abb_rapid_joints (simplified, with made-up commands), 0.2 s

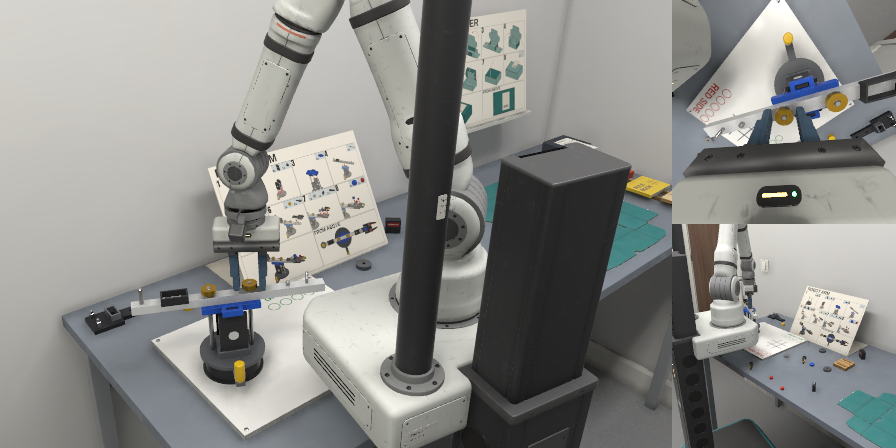R joints -47 18 140 0 23 -107, 287 242 189, -1 -1 -100, 44 90 -1, 34. Torso joints 582. Base. Camera -669 625 827, 77 -45 -45, -49 -87 2
MoveAbsJ [-46.9,18.1,139.7,-0.4,22.9,-106.5], v10, fine, tool0;
g_MoveTo 34.2;
Set_torso [582.1];
Set_base [0.0,0.0,0.0];

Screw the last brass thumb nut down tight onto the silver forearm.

MoveAbsJ [-46.9,18.0,140.0,-0.2,22.3,-134.8], v10, fine, tool0;
